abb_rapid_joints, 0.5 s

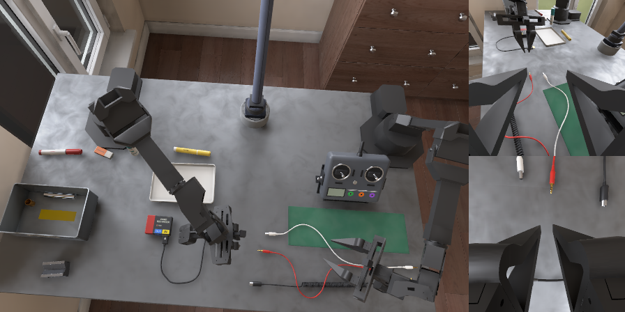R joints 44 37 70 16 56 122, 445 -36 61, 6 38 -92, 99 6 9, 14. L joints 12 32 74 63 95 71, 469 198 180, -39 -83 -40, -91 41 4, 48. Camera 579 -45 999, -39 -1 -92, -7 100 1
T_ROB_R: MoveAbsJ [43.7,36.6,69.7,16.4,56.1,121.9], vmax, fine, tool0;
T_ROB_R: g_MoveTo 14.5;
T_ROB_L: MoveAbsJ [11.9,32.5,74.5,63.5,94.5,71.4], vmax, fine, tool0;
T_ROB_L: g_MoveTo 48.0;

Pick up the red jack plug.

T_ROB_R: MoveAbsJ [44.9,41.8,64.3,16.0,55.3,125.8], vmax, fine, tool0;
T_ROB_L: MoveAbsJ [11.9,33.7,74.5,65.8,93.3,72.1], vmax, fine, tool0;
